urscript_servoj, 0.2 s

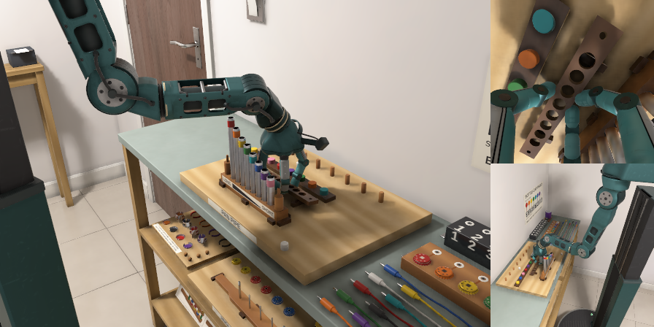R joints 38 6 82 17 -51 152, 407 -227 48, 0 0 -100, -96 29 0, 22, tips 0 -32 152, 11 6 146, -11 6 146. Torso joints 845. Base. Camera -360 -800 573, 67 60 -44, 65 -76 -5
servoj([0.6693, 0.1060, 1.4257, 0.3022, -0.8912, 2.6526])
rq_move(218)
set_thumb([0.000, -0.032, 0.152])
set_index([0.011, 0.006, 0.146])
set_middle([-0.011, 0.006, 0.146])
set_torso([0.845])
set_base([0.000, 0.000, 0.0000])

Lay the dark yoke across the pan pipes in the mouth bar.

servoj([0.6694, 0.0957, 1.5378, 0.2808, -0.9884, 2.6888])
rq_move(248)
set_thumb([0.000, -0.007, 0.142])
set_index([-0.001, -0.001, 0.140])
set_middle([0.001, -0.001, 0.140])
set_base([0.000, 0.000, -0.0003])
